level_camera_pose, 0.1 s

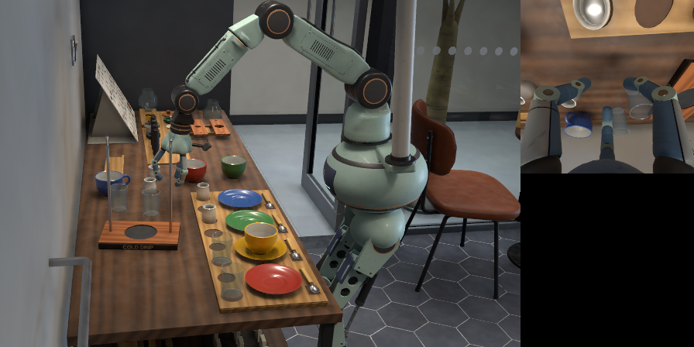R -233 742 1791, -15 99 -3, -36 -8 -93, 55, tips 0 -36 147, 30 18 147, -30 18 147. Base. Camera 834, 2 37 93, 100 -5 0
R442685698485599497464492407055t500500500i500500500m500500500 B500500500

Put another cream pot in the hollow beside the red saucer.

R432687708482598497467491406055
